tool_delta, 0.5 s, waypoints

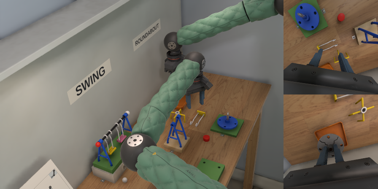R 78 861 1375, 0 100 0, -57 0 -82, 20. L 149 871 1187, 1 100 0, -93 0 -35, 52. Base. Camera 980, -6 56 83, 99 10 0

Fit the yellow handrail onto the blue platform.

R500500500500500500492 L449565520499499511500 B500500500
